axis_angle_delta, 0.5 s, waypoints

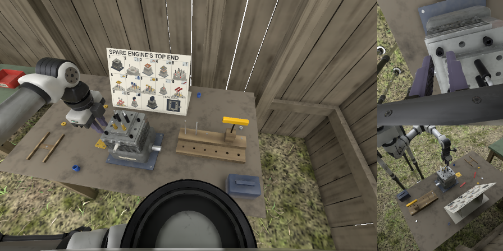R 575 303 228, 2 -1 -100, 99 -16 2, 20. Base. Head 0 54. Camera 243 0 694, 59 0 -81, 0 -100 0

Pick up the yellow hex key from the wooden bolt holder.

position: 0.5 -4.5 6.2; rotation: 0.00 0.02 -1.00 14.9; gripper: 6.2
base: 0.0 -0.1 0.0
